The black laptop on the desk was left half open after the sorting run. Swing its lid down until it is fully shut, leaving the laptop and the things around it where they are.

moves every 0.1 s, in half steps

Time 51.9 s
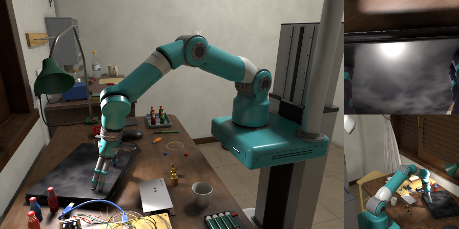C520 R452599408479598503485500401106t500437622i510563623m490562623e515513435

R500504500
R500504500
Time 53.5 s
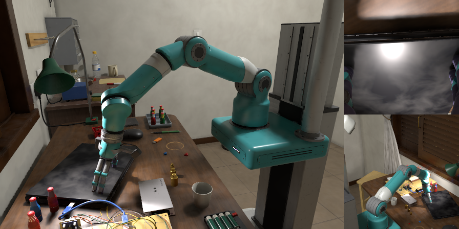C520 R452600408479598503485499401106t500436622i510563623m490562623e515514435

R505444498
R517420497
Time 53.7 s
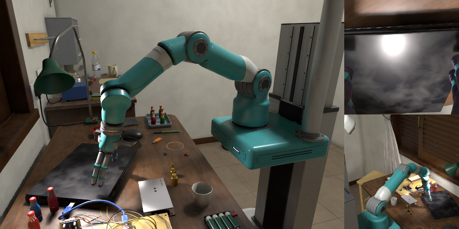C520 R453592407479598503485500401106t500436622i510562623m490562623e516510435

R530406496i500501500
R544406495
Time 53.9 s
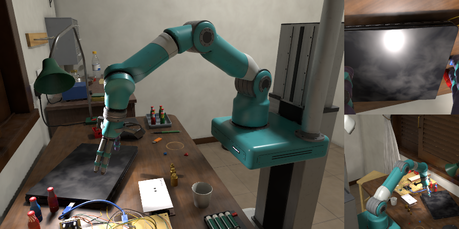C520 R457582407479598503485500401106t500436622i510563623m490562623e520504436

R553412495
R549430493
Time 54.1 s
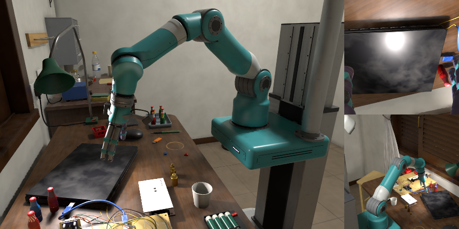C520 R463573406478598503485500401106t500436622i510563623m490562623e526496437

R540450494i500499500
R524474495
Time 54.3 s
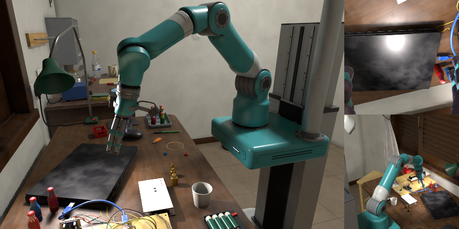C520 R467568405479598503485500401106t500436622i510563623m490562623e530492438

hold
hold
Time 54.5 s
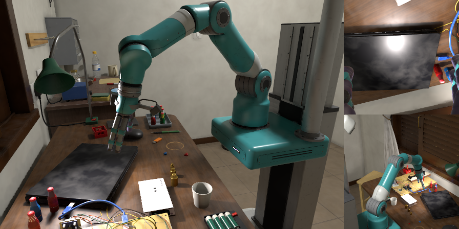C520 R467568405479598503485500401106t500436622i510562623m490562623e531491438

hold
hold
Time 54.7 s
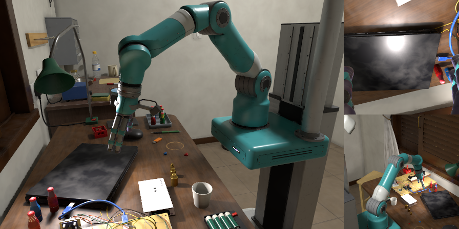C520 R467568405479598503485500401106t500436622i510562623m490562623e531491438

hold
hold
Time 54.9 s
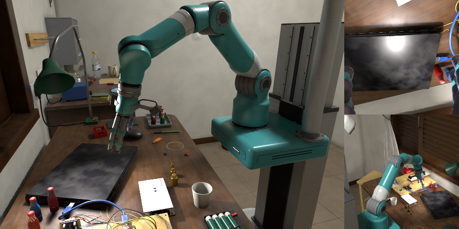C520 R467568405479598503485500401106t500436622i510562623m490562623e531491438

hold
hold
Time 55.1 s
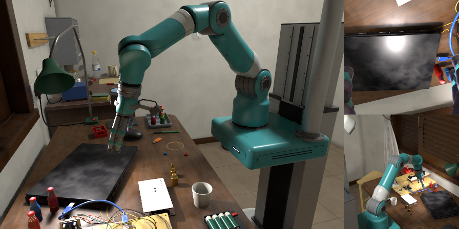C520 R467568405479598503485500401106t500436622i510562623m490562623e531491438

hold
hold
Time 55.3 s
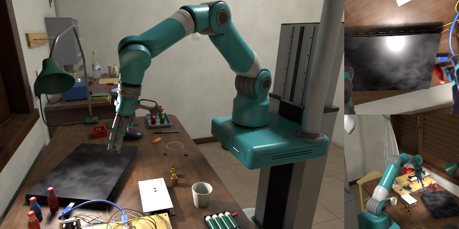C520 R467568405479598503485500401106t500436622i510562623m490562623e531491438

done
